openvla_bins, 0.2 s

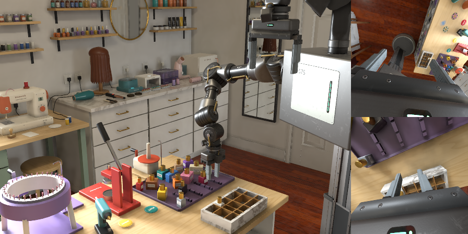R 170 268 1737, 1 96 28, 78 -18 59, 40. L 254 -132 993, 1 96 28, -74 -18 65, 110. Base. Camera 881, -1 -96 -28

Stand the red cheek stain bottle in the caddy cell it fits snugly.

121 125 164 128 128 128 92 128 128 128 128 128 128 255 128 128 128
